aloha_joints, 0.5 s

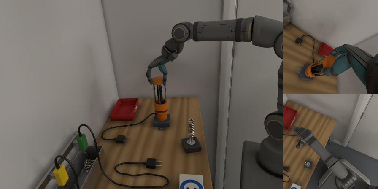R joints 40 -2 34 92 3 52 -3, 503 -27 200, 0 0 -100, 100 -7 0, 42, tips 14 12 105, 19 64 105, 3 70 105. Torso joints 375. Base. Camera 200 674 512, 43 -79 -43, -90 -43 -12
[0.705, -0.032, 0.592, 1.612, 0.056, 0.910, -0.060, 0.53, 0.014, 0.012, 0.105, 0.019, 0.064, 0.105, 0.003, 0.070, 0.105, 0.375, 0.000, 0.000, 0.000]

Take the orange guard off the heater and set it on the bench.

[0.676, 0.038, 0.600, 1.321, -0.012, 1.142, -0.015, 0.34, 0.017, 0.055, 0.087, 0.017, 0.035, 0.095, 0.004, 0.051, 0.100, 0.375, 0.000, 0.000, 0.000]
